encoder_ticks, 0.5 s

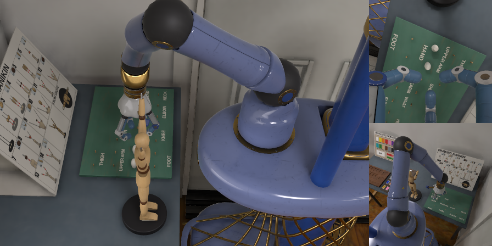R joints -21 47 -46 128 72 42 -72, 405 -81 106, 3 13 -99, 99 -15 1, 32, tips 0 -24 132, 21 12 133, -21 12 133. Torso joints 590. Base. Camera 315 808 1160, -4 -66 -75, -100 1 5
1804,2584,1520,3499,2867,2530,1233,32,0,-24,132,21,12,133,-21,12,133,590,0,0,2048

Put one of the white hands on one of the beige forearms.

1855,2667,1593,3480,2992,2498,1133,32,0,-24,132,21,11,133,-21,12,133,591,0,0,2048
